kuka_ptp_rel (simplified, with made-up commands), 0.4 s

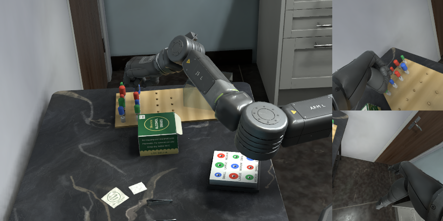R joints 153 38 -82 98 -89 98 -121, 564 -148 238, 0 0 -100, 100 0 0, 96, tips 15 -12 123, 21 106 124, 4 106 125, -13 107 122, -28 104 102. L joints 126 57 -87 93 58 -57 52, 741 311 82, 34 -6 -94, -94 -11 -33, 0, tips 22 -44 80, 17 -47 124, 6 -44 75, -10 -40 66, -22 -39 60. Torso joints 40. Camera 63 1330 796, 42 -73 -55, -88 -47 -5

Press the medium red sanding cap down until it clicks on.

R: PTP_REL {A1 -0.21, A2 0.09, A3 -0.10, A4 0.21, A5 -0.07, A6 -0.14, A7 0.11}
L: PTP_REL {A1 0.30, A2 -1.42, A3 -1.86, A4 -0.76, A5 -0.75, A6 0.93, A7 1.64}
L: SET_index({index_x 0.0, index_y 1.7, index_z -0.1})
SET_torso({t1 1.1})
